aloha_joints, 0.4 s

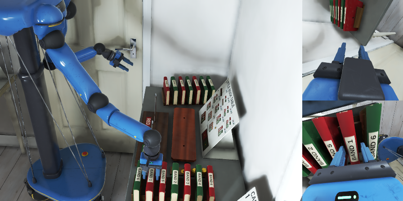R joints 43 45 46 0 -91 -124, 520 -624 120, -1 0 -100, -99 16 1, 48. L joints 4 -29 140 4 -57 -94, 430 228 219, 81 0 -58, -58 -1 -81, 42. Torso joints 681. Base. Camera 440 -1606 1209, 6 82 -57, 100 -6 2
[0.069, -0.499, 2.439, 0.063, -0.990, -1.640, 0.45, 0.747, 0.791, 0.794, -0.001, -1.591, -2.162, 0.52, 0.681, 0.000, 0.000, 0.000]

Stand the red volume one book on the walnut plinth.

[0.068, -0.499, 2.438, 0.062, -0.989, -1.639, 0.45, 0.748, 0.795, 0.756, -0.001, -1.554, -2.163, 0.52, 0.681, 0.000, 0.000, 0.000]
